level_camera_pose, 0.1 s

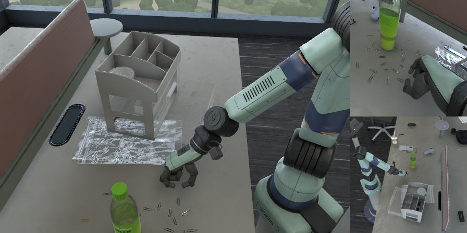R 7 728 508, -1 96 -29, -100 -2 -3, 7, tips 17 31 107, 18 63 108, 6 43 74, -10 40 66, -21 39 60. Camera 776, 0 66 75, 100 0 0
R502682377499596471400498497007t500500500i500500500m500500500r500500500l500500500

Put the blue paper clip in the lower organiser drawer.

R501689375497596471400498502007t500499500i500500501
